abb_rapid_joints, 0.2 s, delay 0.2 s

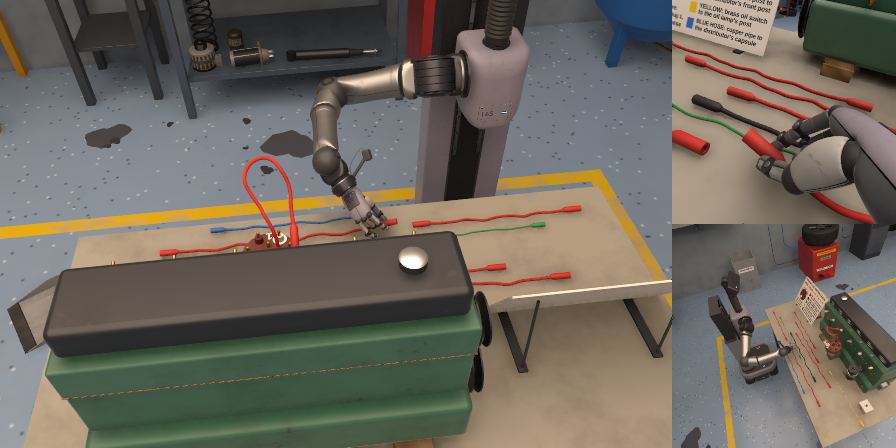R joints 126 119 55 112 -67 -57 0, 372 -337 32, 0 63 -77, 100 0 0, 0, tips 20 33 103, 18 57 107, 4 29 64, -11 64 102. Torso joints 583. Base. Camera 1386 -508 1102, -69 4 -72, 10 99 -4
MoveAbsJ [125.6,119.5,54.6,111.8,-67.4,-57.1,-0.1], vmax, fine, tool0;
g_MoveTo 0.0;
Set_thumb [20.5,33.0,103.4];
Set_index [18.1,56.7,107.0];
Set_middle [4.5,28.9,63.7];
Set_ring [-10.6,63.9,102.3];
Set_torso [582.7];
Set_base [0.0,0.0,0.0];

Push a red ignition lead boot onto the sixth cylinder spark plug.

MoveAbsJ [133.9,120.8,45.5,100.7,-47.1,-62.7,-7.0], vmax, fine, tool0;
Set_thumb [21.5,37.2,102.7];
Set_index [17.8,52.3,106.2];
Set_middle [4.5,28.9,63.6];
Set_ring [-11.0,63.5,101.6];
Set_base [-0.1,0.2,0.0];
